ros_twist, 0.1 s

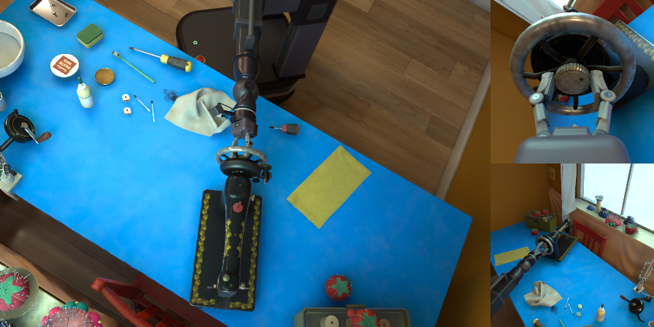R 308 800 184, 33 94 0, 56 -19 -80, 41. Camera 564 1207 1250, -23 -33 -92, -95 26 14

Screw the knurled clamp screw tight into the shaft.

twist: {linear: {x: -0.005, y: 0.001, z: -0.004}, angular: {x: 0.64, y: 1.73, z: -0.01}}
gripper: {position: 0.030}
